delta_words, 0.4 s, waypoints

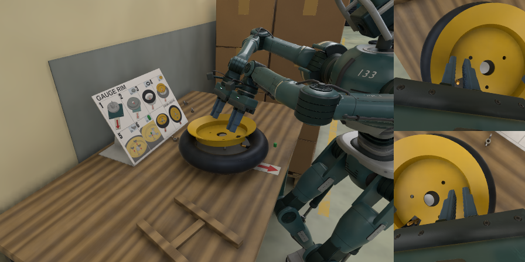R 62 434 932, -43 89 -18, -35 2 94, 14. L 113 423 794, -38 89 -26, -35 12 93, 14. Base. Camera 584, -1 48 88, 100 2 0

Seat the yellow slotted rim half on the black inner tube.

R right 2 down 33 tipaway 0 close 1 L right 1 down 28 near 1 tipaway 0 B500501500
